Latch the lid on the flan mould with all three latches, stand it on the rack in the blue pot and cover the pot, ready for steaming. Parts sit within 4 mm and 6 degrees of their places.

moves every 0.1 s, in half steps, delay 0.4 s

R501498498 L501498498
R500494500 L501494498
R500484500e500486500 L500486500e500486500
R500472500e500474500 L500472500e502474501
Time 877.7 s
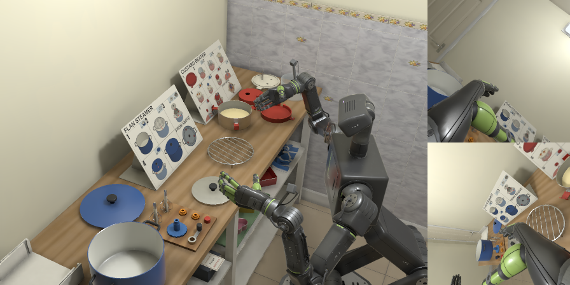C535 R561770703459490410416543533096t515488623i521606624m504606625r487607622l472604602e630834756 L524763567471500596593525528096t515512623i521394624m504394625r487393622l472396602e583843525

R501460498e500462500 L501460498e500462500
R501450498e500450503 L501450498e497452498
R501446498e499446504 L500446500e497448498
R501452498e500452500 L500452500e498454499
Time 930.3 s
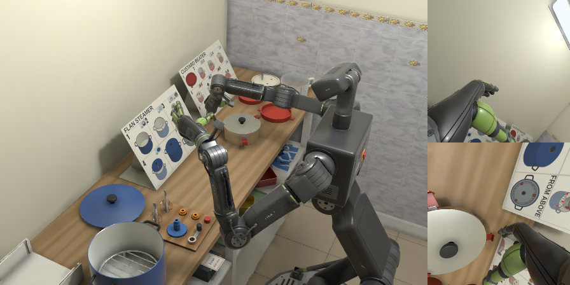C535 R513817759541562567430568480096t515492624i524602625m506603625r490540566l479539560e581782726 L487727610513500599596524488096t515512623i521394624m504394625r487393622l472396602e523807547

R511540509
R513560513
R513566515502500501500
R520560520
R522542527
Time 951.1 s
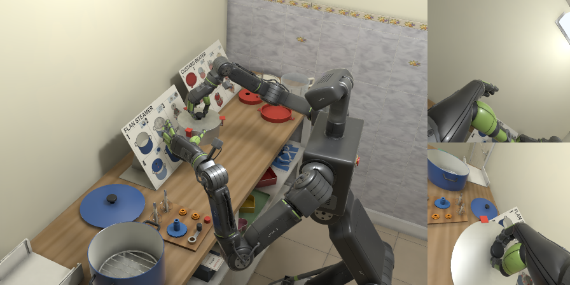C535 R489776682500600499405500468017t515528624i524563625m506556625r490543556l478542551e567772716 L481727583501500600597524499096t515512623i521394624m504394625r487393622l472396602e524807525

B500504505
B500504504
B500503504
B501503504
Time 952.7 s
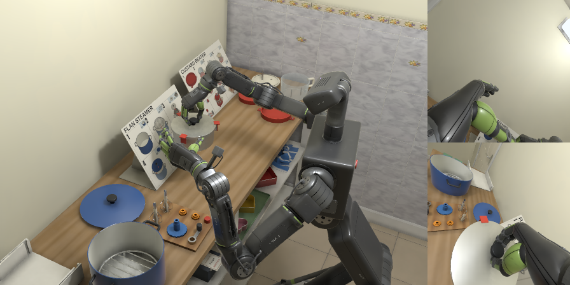C535 R483776671500600499407500464017t515528624i524563625m506556625r490543556l478542551e560772709 L479727572497500600597524503096t515512623i521394624m504394625r487393622l472396602e525807516

B500504505
hold
hold
B500501500
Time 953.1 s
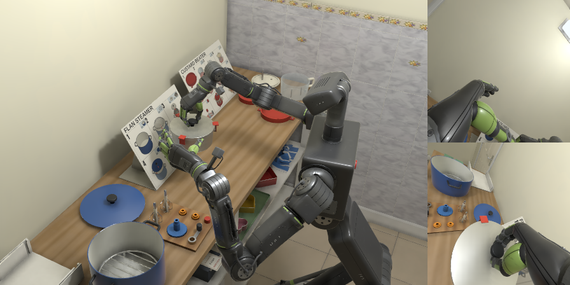C535 R482776669500600499407500463017t515528624i524563625m506556625r490543556l478542551e558772708 L479727569496500600597524504096t515512623i521394624m504394625r487393622l472396602e525807514

B501501501
B501501502
B500502502
B500503502
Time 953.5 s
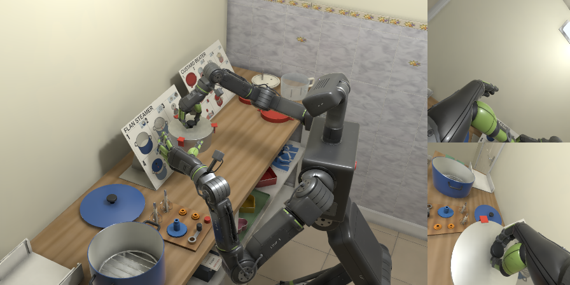C535 R481776667500600500407500462016t515528624i524563625m506556625r490543556l478542551e557772706 L479727567495500600597524505096t515512623i521394624m504394625r487393622l472396602e525807512

B500503503
B500503504
B501503504
B501503504
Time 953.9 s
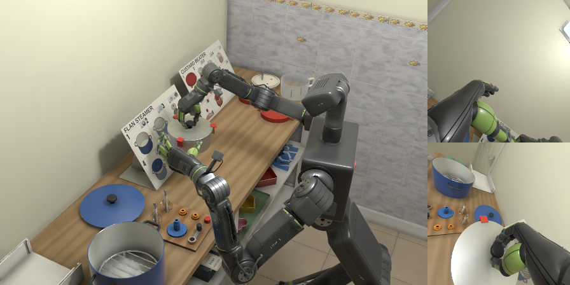C535 R480776666500600499407500462016t515528624i524563625m506556625r490543556l478542551e556772706 L478727566495500600597524505096t515512623i521394624m504394625r487393622l472396602e525807511

B501503504
B500504504
B500504505
B501505505
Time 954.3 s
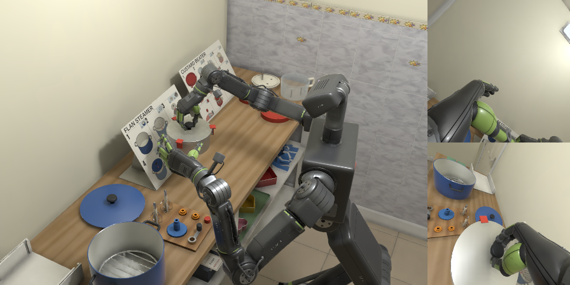C535 R479776663500600499408500461016t515528624i524563625m506556625r490543556l478542551e554772704 L478727564494500600597525506096t515512623i521394624m504394625r487393622l472396602e526807509

B501505505
B501505505
B501505506
B501505506
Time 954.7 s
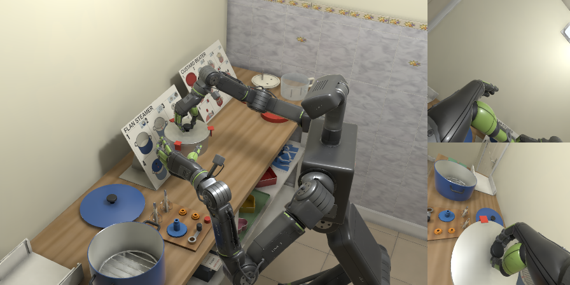C535 R477776660500600499408500460016t515528624i524563625m506556625r490543556l478542551e552772702 L478727560492500600597524507096t515512623i521394624m504394625r487393622l472396602e526807507

B500505506
B500505506
B501506506
B501506506
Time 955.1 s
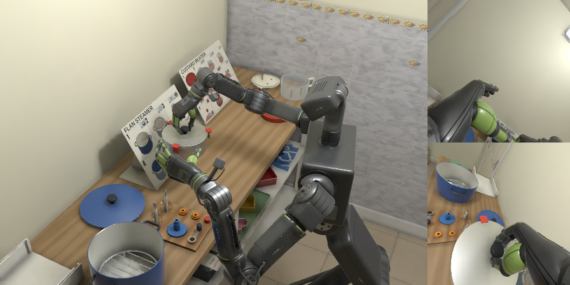C535 R475776656500600499409500458016t515528624i524563625m506555625r490543556l478542551e550772699 L477727556491500600597524509096t515512623i521394624m504394625r487393622l472396602e527807504

B501505506
B501505506
B501505506
B501506506
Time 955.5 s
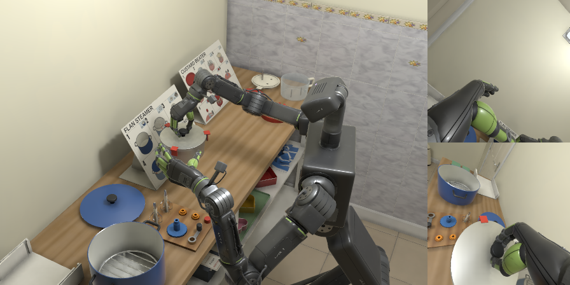C535 R474776651500600499410500457016t515528624i524563625m506555625r490543556l478542551e547772696 L478727552489500599596525511096t515512623i521394624m504394625r487393622l472396602e528807500

B501506506
B500505506
B500505506
B501505506
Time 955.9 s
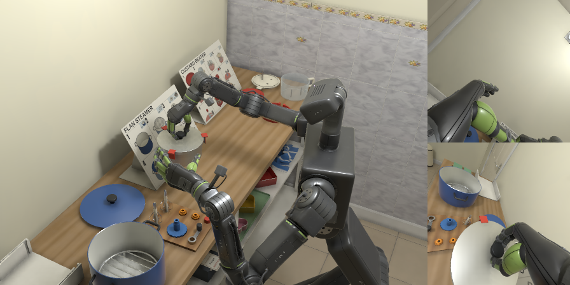C535 R471776647500600499411500455016t515528624i524563625m506555625r490543556l478542551e544772692 L477727547487500599596524512096t515512623i521394624m504394625r487393622l472396602e528807497

B501505505
B501504505
B501504505
B501504505
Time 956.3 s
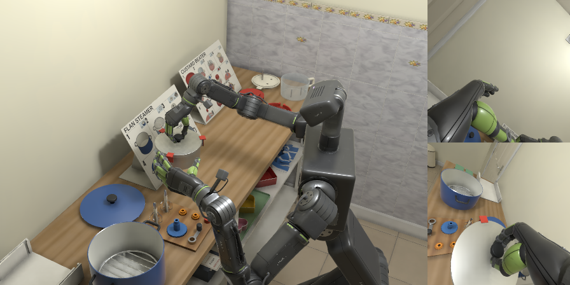C535 R470776642500600499411500453016t515528624i524563625m506555625r490543556l478542551e542772689 L477727543485500599596524514096t515512623i521394624m504394625r487393622l472396602e529807493

B500504504
B500503504
B500503504
B501503503
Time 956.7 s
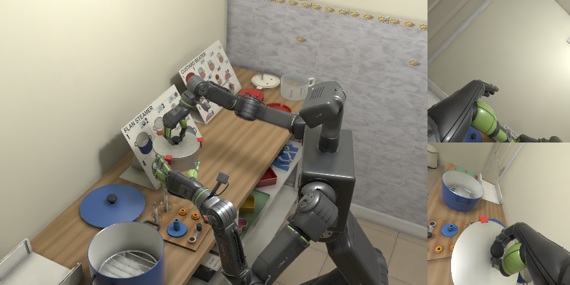C535 R468776638500600499412500452016t515528624i524563625m506555625r490543556l478542551e539772686 L477727539484500599596524516096t515512623i521394624m504394625r487393622l472396602e530807490

B501503503
hold
B500502502
B500502502
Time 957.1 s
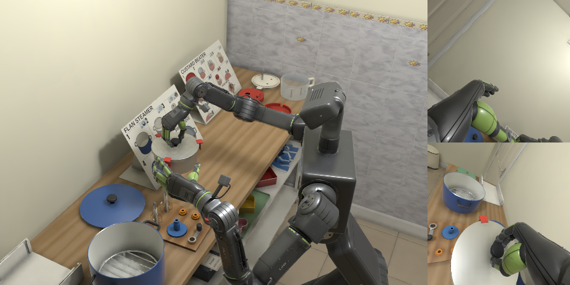C535 R467776635500600499413500451016t515528624i524563625m506555625r490543556l478542551e537772684 L478727536483500598595525517096t515512623i521394624m504394625r487393622l472396602e531807488

hold
hold
hold
B500501501
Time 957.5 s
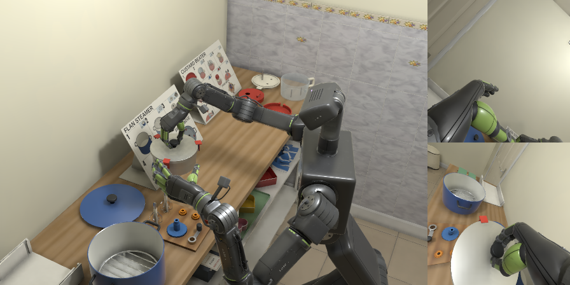C535 R466776633500600499413500450016t515528624i524563625m506555625r490543556l478542551e536772683 L477727535482500598595524517096t515512623i521394624m504394625r487393622l472396602e531807486

B500502502
hold
B500501501
B501502503
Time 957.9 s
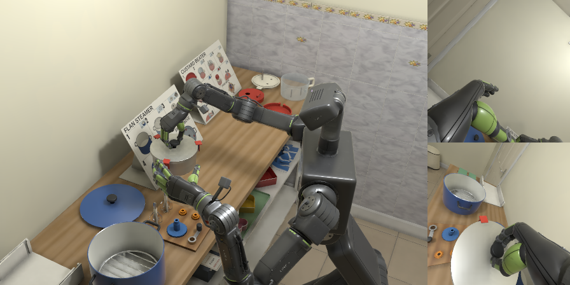C535 R466776633500600499413500450016t515528624i524563625m506555625r490543556l478542551e536772682 L477727534482500598595524518096t515512623i521394624m504394625r487393622l472396602e531807486

B502504506
B504506508
B504508510
B504509510
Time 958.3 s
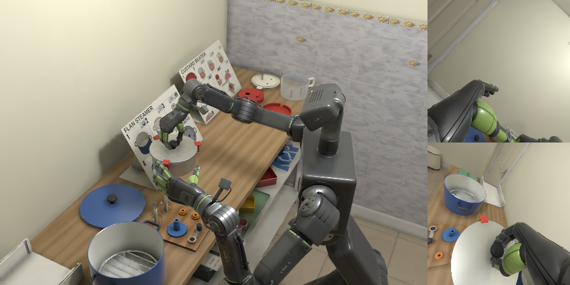C535 R466776631500600499413500450016t515528624i524563625m506555625r490543556l478542551e536772681 L478727533481500598595524518096t515512623i521394624m504394625r487393622l472396602e531807485

B504508510
B503506508
B502504505
hold
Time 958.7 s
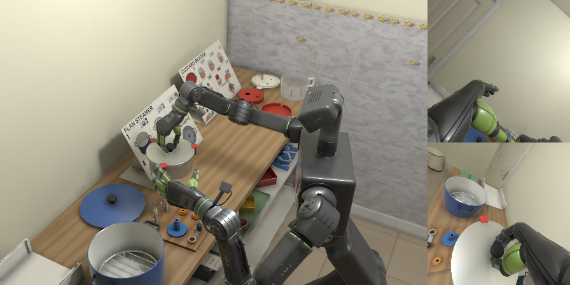C535 R463776626500600499415500448016t515528624i524563625m506555625r490543556l478542551e532772678 L477727527479500598595524520096t515512623i521394624m504394625r487393622l472396602e532807481

B500500501
B500500501
B500501501
B501502501
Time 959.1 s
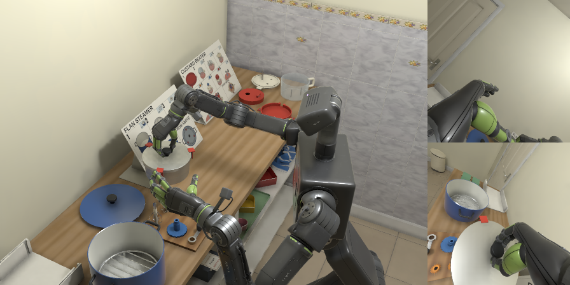C535 R460776620500600500416500446016t515528624i524563625m506555625r490543556l478542551e528772673 L476727522477500597594524522096t515512623i521394624m504394625r487393622l472396602e533807477

B501502502
B501502502
B501502503
B501502503
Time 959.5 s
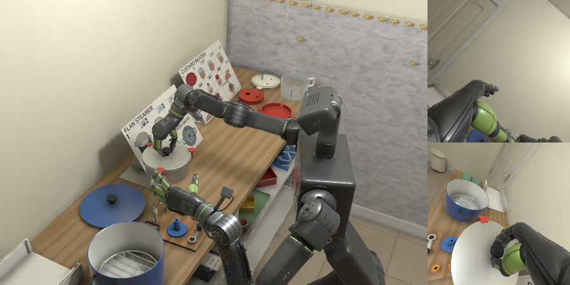C535 R460776621500600499416500446016t515528624i524563625m506555625r490543556l478542551e527772673 L477727523477500597594525522096t515512623i521394624m504394625r487393622l472396602e533807477

B501502503
B502503504
B502504504
B502504505
